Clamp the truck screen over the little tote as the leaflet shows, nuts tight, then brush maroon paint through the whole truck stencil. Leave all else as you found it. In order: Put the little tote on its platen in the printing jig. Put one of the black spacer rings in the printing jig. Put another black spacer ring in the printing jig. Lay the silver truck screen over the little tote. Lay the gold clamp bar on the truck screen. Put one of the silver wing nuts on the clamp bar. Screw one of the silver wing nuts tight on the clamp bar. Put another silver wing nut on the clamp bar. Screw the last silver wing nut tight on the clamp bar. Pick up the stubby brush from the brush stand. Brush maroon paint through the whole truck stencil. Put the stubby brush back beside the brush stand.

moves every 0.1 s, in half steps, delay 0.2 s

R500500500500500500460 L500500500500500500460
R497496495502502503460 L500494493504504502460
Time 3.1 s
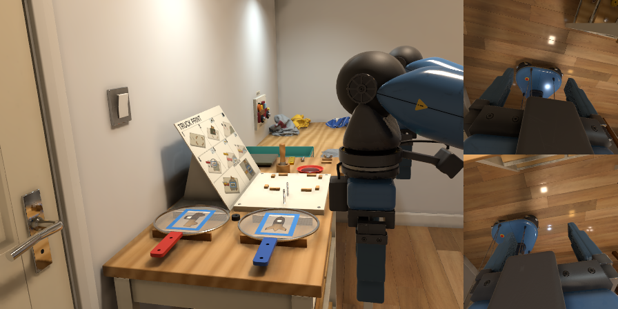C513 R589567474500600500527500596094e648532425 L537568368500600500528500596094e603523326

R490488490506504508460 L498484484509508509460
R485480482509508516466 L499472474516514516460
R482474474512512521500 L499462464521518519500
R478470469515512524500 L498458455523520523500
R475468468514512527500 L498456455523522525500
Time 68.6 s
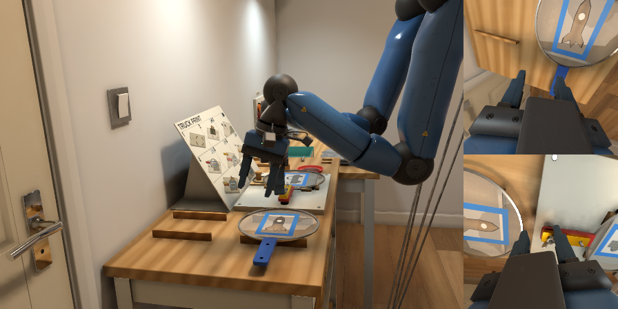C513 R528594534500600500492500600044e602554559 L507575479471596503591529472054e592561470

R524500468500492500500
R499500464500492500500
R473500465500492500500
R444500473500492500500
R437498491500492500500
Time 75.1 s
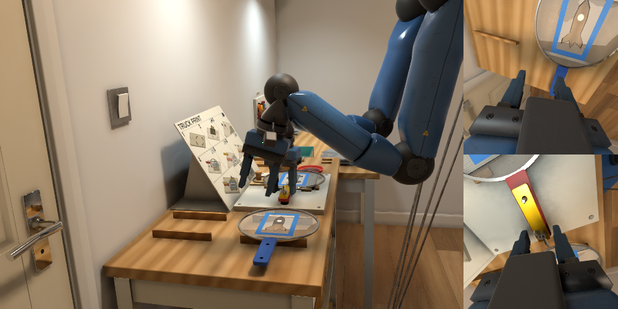C513 R531597537500600500588500452044e606556561 L508575480471596503591529471054e592561470

R509472530502500503500
R518482561503502508500
R526500589505502511500
R529508604505500511500
R531506606504500509500
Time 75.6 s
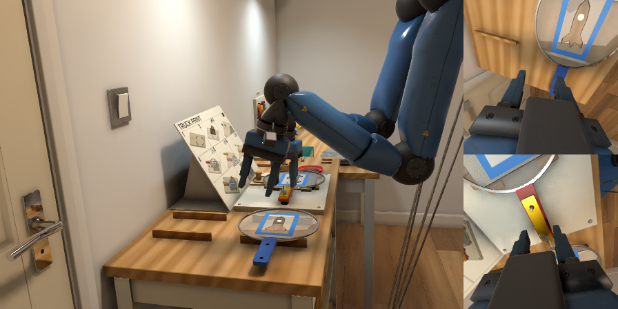C513 R533593545497600501587503451044e609558564 L508575479471596503591529471054e592561470

R531506603506500508500
R531506603506500505500
R531504603
R531500603504500499500
R533500602505500497500
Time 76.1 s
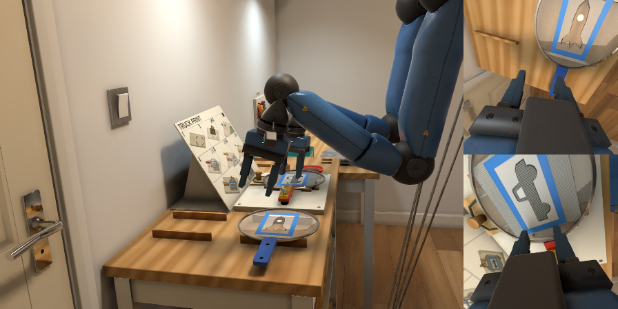C513 R543595576488599506587513452044e626562572 L508575480471596503591529471054e592561470

R534500603503500493500
R534498603501500492500
R534498603503500493500
R532498605504502492500
R531498606504502492500
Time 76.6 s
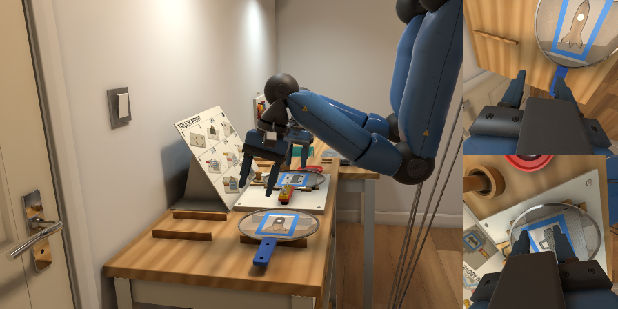C513 R552595604492599507587510452044e627562575 L508575480471596503591529471054e592561470

R531500606504500492500
R528502605503502490500
R526500606505502489500
R524500608506502491500
R522502607507504493500
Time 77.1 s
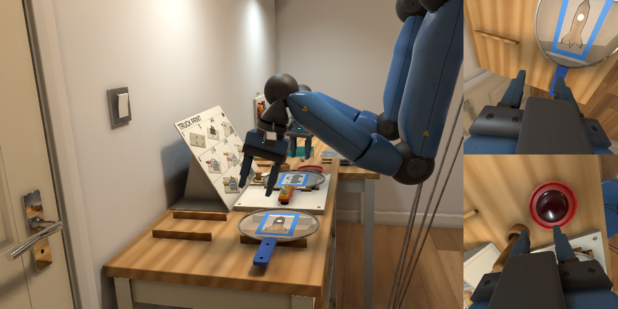C513 R560595633500600510587505451044e621560584 L508575480471596503591529471054e592561470

R522504607509504491500
R521504605508502490500
R519504599506502491500
R512514570504502495500
R507524537503502498500
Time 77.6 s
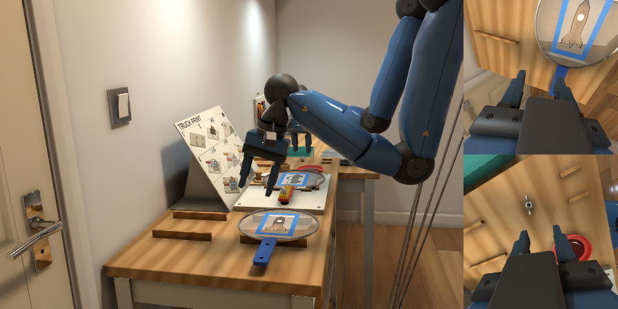C513 R566596662508599515586501449044e614555597 L508575480471596503591529471054e592561470

R503516515
hold
hold
R499500498
hold
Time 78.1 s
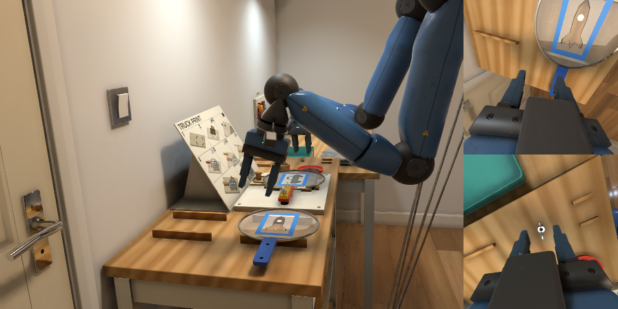C513 R568599670510598517585500448044e613555600 L508575480471596503591529471054e592561470

hold
hold
R500500500
hold
R500500500
hold
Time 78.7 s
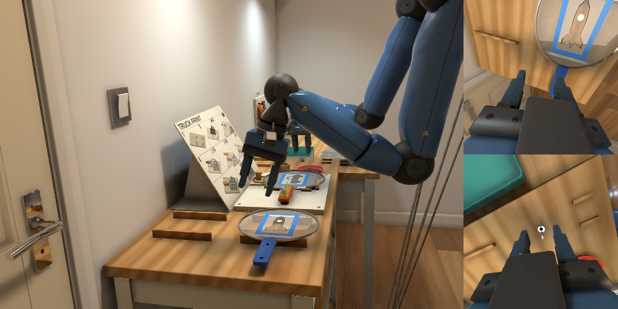C513 R568600670510598517585500448044e613555600 L508575480471596503591529471054e592561470

hold
R501522502
R501542504
R502544503
R502534503
R501518502
R500504500
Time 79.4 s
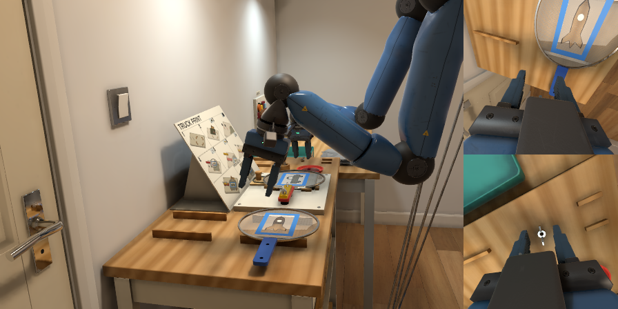C513 R568608670510598517585500447044e614555600 L508575480471596503591529471054e592561470

R500500500500500500460
R500500500500500500460
R500500500500500500460
R498500501500500500466
hold
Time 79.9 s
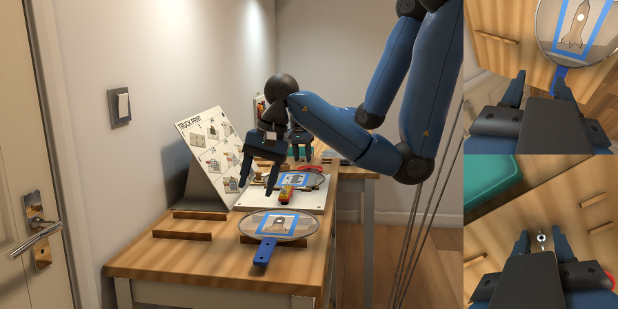C513 R568609670510598517585500447034e614555600 L508575480471596503591529471054e592561470

R500500500
hold
hold
hold
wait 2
R502500499
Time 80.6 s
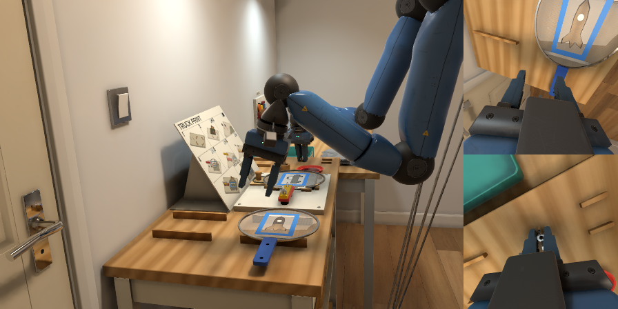C513 R568609670510598517585500447014e613555600 L508575480471596503591529471054e592561470

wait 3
R498480490500496500500
R493462476500488500500
R485464444497476500500
R476474414494466499500
R473482399494460499500
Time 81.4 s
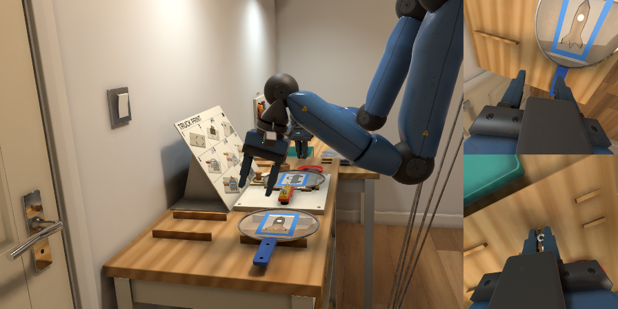C513 R566603664509598517590500456014e615556596 L508575480471596503591529471054e592561470

R472484398496456501500
R472486398496456501500
R473486399496458501500
R472486398496458501500
R472486398496458501500
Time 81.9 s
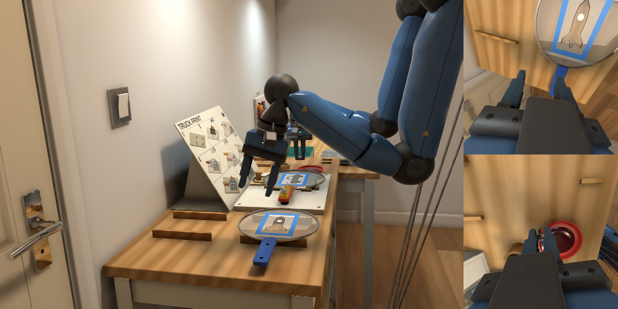C513 R559599636502599516600499494014e621560583 L508575480471596503591529471054e592561470

R472488398496458501500
R470488399498458501500
R469488397498458501500
R469488397498458501500
R472490398498458501500
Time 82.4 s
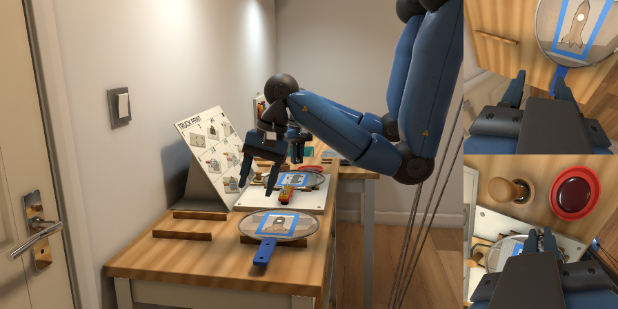C513 R552595611496599514595499530014e625561577 L508575480471596503591529471054e592561470

R471490396500458503500
R469490397500460503500
R469490397500460503500
R469490397500460503500
R467490398502460503500
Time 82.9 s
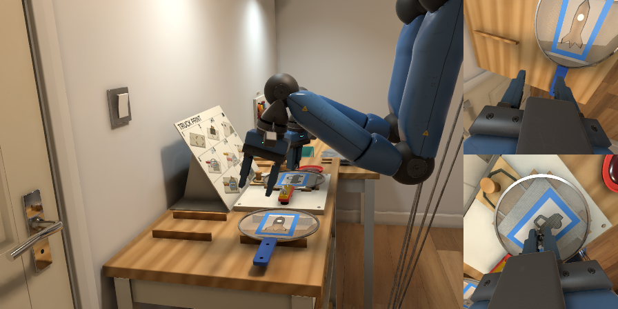C513 R543592580489599511574501567014e625562572 L508575480471596503591529471054e592561470

R469490400502460503500
R471492408502464503500
R480504433502474503500
R488512459501484502500
R495510482
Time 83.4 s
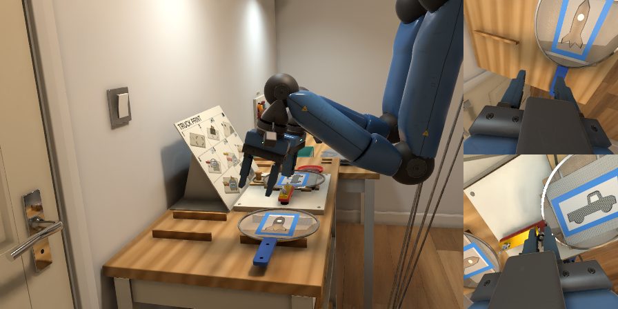C513 R536590557483598510549500587014e620561568 L508575480471596503591529471054e592561470

hold
hold
hold
hold
hold
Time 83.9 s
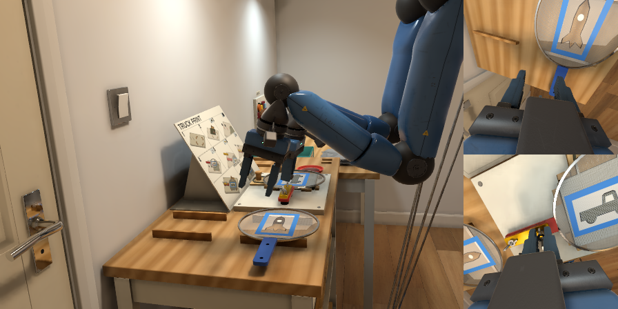C513 R536592553483598509545500589014e619560567 L508575480471596503591529471054e592561470

R500504500
R498508501
R498510501
R500510500
R502512499
R502514499
hold
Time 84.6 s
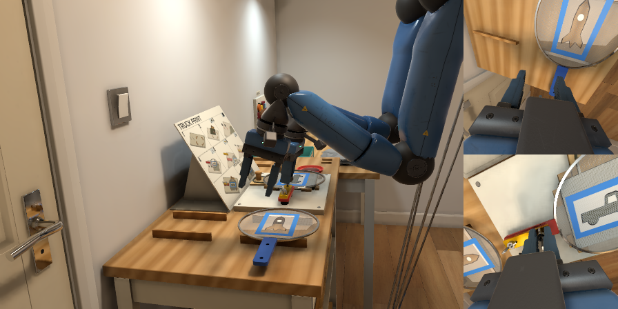C513 R535595553483598509545500589014e620561567 L508575480471596503591529471054e592561470

hold
R500502500500500500530
hold
hold
hold
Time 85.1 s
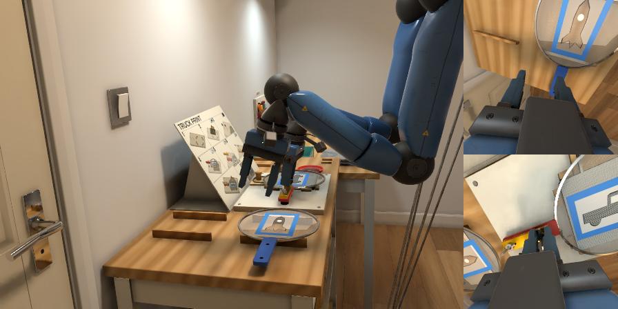C513 R535596553483598509545500589020e620561567 L508575480471596503591529471054e592561470

hold
hold
R502500499499500498500
R502498499497500495500
R502496499495500489500
R502494499491500484500
